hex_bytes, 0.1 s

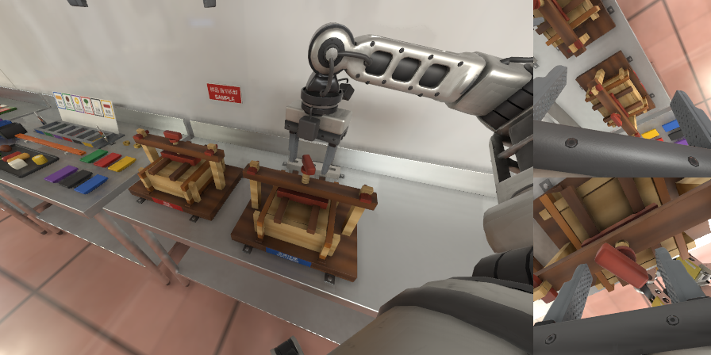R 95 250 332, 0 100 0, 82 0 -57, 68. L -119 -16 261, 0 100 0, -91 0 -43, 110. Base. Head -25 42. Camera 488, 0 67 74, 100 0 0

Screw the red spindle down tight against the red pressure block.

80080180080B7FE545621800800800800800800000800800800800800
